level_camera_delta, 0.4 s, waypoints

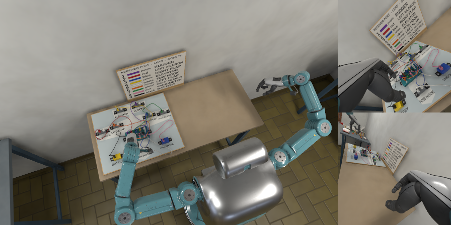R 534 1114 662, -28 95 -14, -85 -18 49, 15, tips 15 26 124, 15 68 126, 7 44 74. L -202 1112 339, 0 100 0, 33 0 -94, 28, tips 15 -17 125, 15 -77 126, 6 -43 74. Base. Camera 1356, -2 90 43, 100 2 0

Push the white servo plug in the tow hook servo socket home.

done
